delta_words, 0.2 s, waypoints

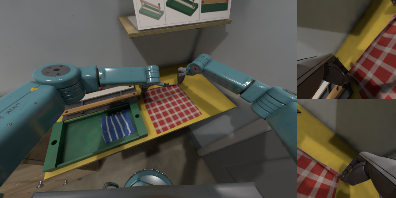R 207 452 499, 1 100 -1, -14 1 99, 0, tips 16 40 124, 17 54 125, 7 46 63. L -37 451 405, -17 98 -7, 28 -2 -96, 0, tips 14 -40 125, 17 -51 126, 6 -45 63. Base. Head -2 52. Camera 477, 0 79 62, 100 0 0

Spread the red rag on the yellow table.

R left 3 down 8 away 10 tipaway 0t500509497i501491497m500499501 L left 3 down 8 away 9 tipaway 0 open 1t502487496i502512496m500500500 B500500500 E500499
